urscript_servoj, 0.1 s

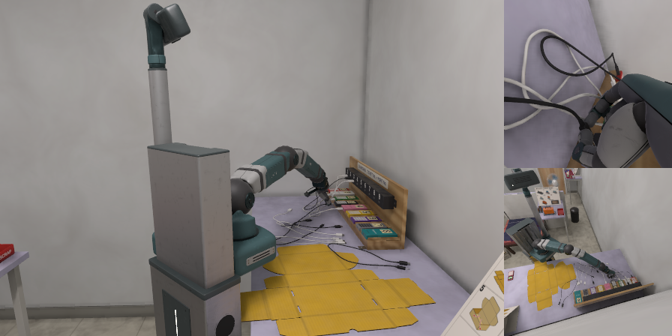R joints -15 73 44 15 -42, 852 196 39, 38 -32 -87, 68 73 3, 0, tips 17 36 106, 18 56 108, 7 45 63. Torso joints 590. Base. Camera -574 -739 580, 68 71 -20, 72 -70 -3
servoj([-0.2564, 1.2814, 0.7651, 0.2683, -0.7270])
rq_move(255)
set_thumb([0.017, 0.036, 0.106])
set_index([0.018, 0.056, 0.108])
set_middle([0.007, 0.045, 0.063])
set_torso([0.590])
set_base([0.000, 0.000, 0.0000])

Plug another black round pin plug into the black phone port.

servoj([-0.2542, 1.2889, 0.7507, 0.2750, -0.7286])
set_thumb([0.018, 0.044, 0.102])
set_index([0.020, 0.047, 0.103])
set_base([0.000, 0.000, -0.0004])
